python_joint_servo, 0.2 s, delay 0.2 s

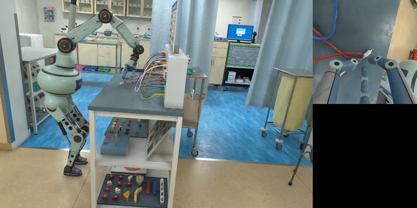R joints -5 39 93 -28 68 -151, 439 -70 906, -34 -45 -82, -94 20 28, 17, tips 0 -13 141, 16 9 146, -16 9 146. Torso joints 274. Base. Camera 667 -1878 1336, 2 94 -33, 100 1 7
arm.servo_j([-0.079, 0.674, 1.617, -0.486, 1.189, -2.635])
arm.gripper.move(0.017)
arm.move_thumb(0.000, -0.013, 0.141)
arm.move_index(0.016, 0.009, 0.146)
arm.move_middle(-0.016, 0.009, 0.146)
torso.move(0.274)
base.move(0.000, 0.000, 0.000)

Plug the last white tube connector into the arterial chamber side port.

arm.servo_j([-0.094, 0.688, 1.609, -0.474, 1.193, -2.614])
arm.gripper.move(0.022)
arm.move_thumb(0.000, -0.019, 0.147)
arm.move_index(0.016, 0.009, 0.147)
